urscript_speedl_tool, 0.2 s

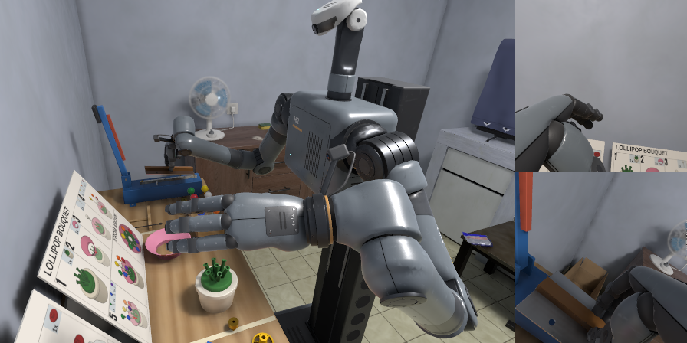R -320 491 1068, -13 99 -1, -41 -5 91, 13, tips 17 32 123, 25 62 125, 6 62 125, -14 43 56. L -51 240 352, -65 52 55, 75 34 57, 96, tips 17 13 122, 29 -106 123, 6 -107 125, -18 -107 121. Base. Camera 1415, 2 42 91, 100 -5 0

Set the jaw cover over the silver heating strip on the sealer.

speedl(in_tool([-0.021, 0.099, 0.077, 0.03, -0.41, 0.00]), a=5) # right
rq_move(255) # right
set_thumb([0.000, 0.000, 0.000]) # right
set_index([0.000, 0.000, 0.000]) # right
set_middle([0.000, 0.000, 0.000]) # right
set_ring([0.000, 0.000, 0.000]) # right
speedl(in_tool([0.000, 0.000, 0.000, 0.00, 0.00, 0.00]), a=5) # left
rq_move(0) # left
set_thumb([0.000, 0.000, 0.000]) # left
set_index([0.000, 0.000, 0.000]) # left
set_middle([0.000, 0.000, 0.000]) # left
set_ring([0.000, 0.000, 0.000]) # left
set_base([0.000, 0.000, 0.00])
